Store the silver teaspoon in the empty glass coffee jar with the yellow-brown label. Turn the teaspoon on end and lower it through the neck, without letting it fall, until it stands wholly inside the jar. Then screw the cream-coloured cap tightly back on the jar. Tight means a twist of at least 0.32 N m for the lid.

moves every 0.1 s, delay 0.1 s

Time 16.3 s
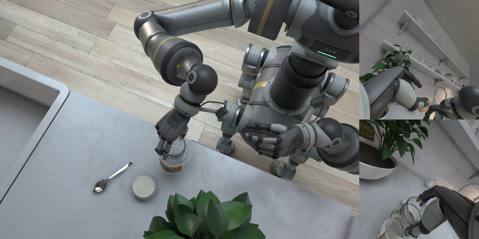C568 R494721320491598481432480429057t512502605i520574608m505569606r491536547l482535543e477716409 L538690319405511531531558575014t513480605i513442605m505463562r492466556l482468550e640757318

Ri500501500m500501499
Rt500498501i500503500m500503500
Rt501494500i500507499m500508500r500499502l500499502
Rt501493499i500511497m500512500r500499503
Rt501496499i500510497m500513499r500498506l501498504
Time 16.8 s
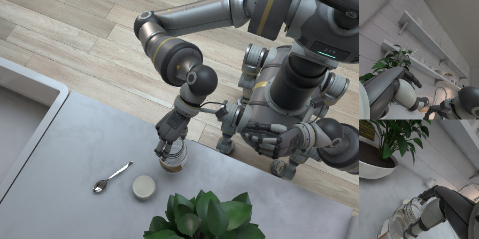C568 R494722320492598481433480429069t512497605i520581607m505575606r491536548l482535544e477716409 L538690319405511531531558575014t513480605i513442605m505463562r492466556l482468550e640757318

Rm500508500l500500503
Rm500503500r500500503l501499504
Rr500500502
Rm500499500r500500502
Ri500501500l500500501
R500498500r500500501l500500501
R500487500i500499500
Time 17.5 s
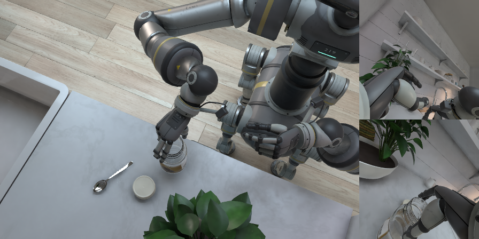C568 R494722320492598481433480429079t513494605i520587605m505585605r492534555l482533549e477716409 L538690319405511531531558575014t513480605i513442605m505463562r492466556l482468550e640757318

R500475500
R499470499i500498500
R498472500500499501500
R499483500
R500494500
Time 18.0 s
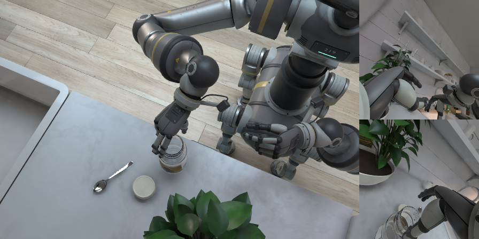C568 R493710319491598481433480428078t513494604i520585605m505585605r492534555l482533550e476713404 L538690319405511531531558575014t513480605i513442605m505463562r492466556l482468550e640757318

hold
hold
hold
R491501498501492502500t500502500i500498500m500498500
R482503496503483505500t500505500i500494500m500495500
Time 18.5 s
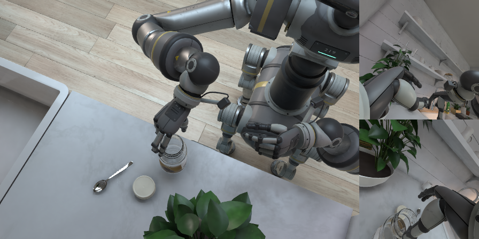C568 R493709319491598481435479427078t513494605i520584605m505585605r492534555l482533550e476712403 L538690319405511531531558575014t513480605i513442605m505463562r492466556l482468550e640757318

R475507495503477507500t500508500i500491500m500492500
R474511493503474508500t500510500i500490500m500490500
R473513493504473509500t499511500i500490500m500489500
R472513494504473509500t499511500i500490500m500489500
R472513494503474508500t500511500i500490500m500489500
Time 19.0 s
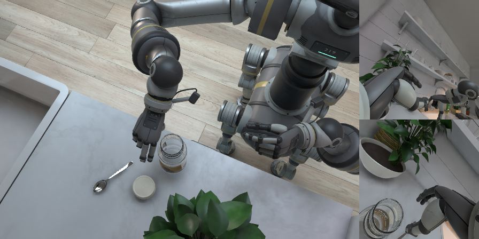C568 R479714316485597483476479405050t513507605i520570605m505571605r492534555l482533550e475709415 L538690319405511531531558575014t513480605i513442605m505463562r492466556l482468550e640757318

R473513494503474508500t500510500i500489500m500489500
R473513493504473508500t500510500i500495500m500495500
R473513493504473509500t500503500i500495500m500495500
R473513494503473509500t500504500
R473513494504473509500t501506498i500496499m500496499
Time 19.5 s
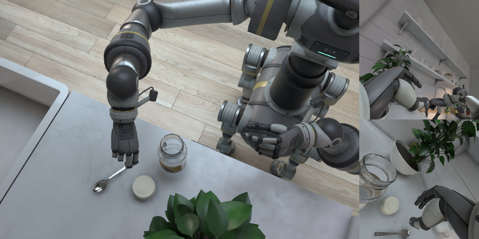C568 R464721313479596480527486405026t512520605i520558605m505559605r492534555l482533550e476710415 L538690319405511531531558575014t513480605i513442605m505463562r492466556l482468550e640757318

R473515494505475507500t500501500i500499500m500499500
R475518493505478505500t500499500
R480524492506484500500
R484530491508491495500
R488535491511496491500
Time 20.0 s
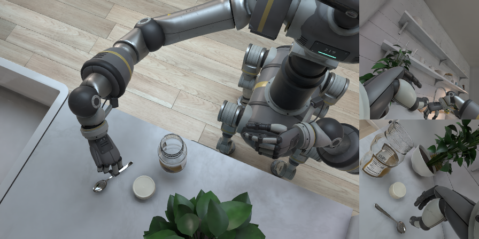C568 R451731309482597482562497422022t513522604i520557605m505557605r492534555l482533550e477713401 L538690319405511531531558575014t513480605i513442605m505463562r492466556l482468550e640757318

R489536491512499489500
R491532492510500490500t500501500
R494525494507500493500
R496515497505500496500
R498507498
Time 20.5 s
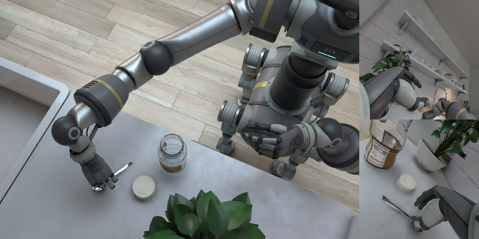C568 R447748306499600498564499423022t513522604i520557605m505557605r492534555l482533550e482712381 L538690319405511531531558575014t513480605i513442605m505463562r492466556l482468550e640757318

R499502499501501500500
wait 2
R500500500500500500500
R500501500
R500506500
R499512500
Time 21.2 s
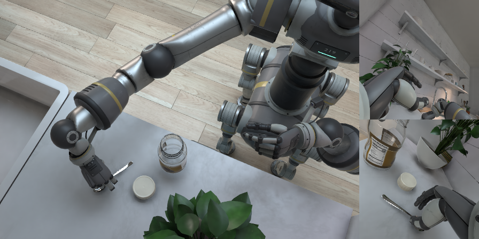C568 R447749305500600500563500423022t513522604i520557605m505557605r492534555l482533550e483711378 L538690319405511531531558575014t513480605i513442605m505463562r492466556l482468550e640757318

R499514500
R500514500
R500512500
R499509500
R499505500
